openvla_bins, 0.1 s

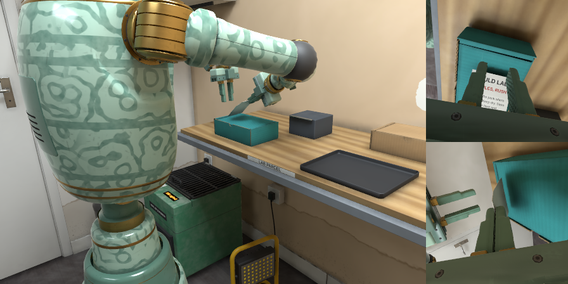R 145 -157 1193, -45 28 85, 37 92 -11, 0. L 58 -175 1291, 12 97 20, 80 -22 56, 27. Base. Camera 396, -5 -95 -31

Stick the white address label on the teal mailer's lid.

128 128 128 128 128 128 0 128 128 128 128 128 128 62 128 128 128
